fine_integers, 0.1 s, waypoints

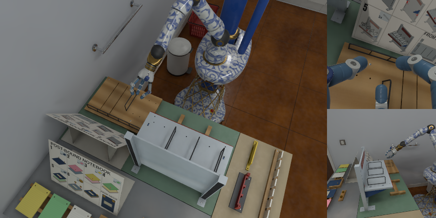R 607 -280 218, 75 -13 -65, -18 -98 -1, 44, tips 0 -30 147, 26 15 147, -26 15 147. Base. Camera 1152 129 1264, -44 -20 -88, -43 90 1
60720,-28022,21760,27749,-2583,12884,4396,0,-2984,14702,2613,1510,14665,-2595,1490,14661,0,0,0

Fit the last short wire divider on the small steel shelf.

55537,-35837,12191,27711,-2727,12866,4412,0,-2963,14664,2618,1520,14660,-2671,1551,14677,51,-4,0
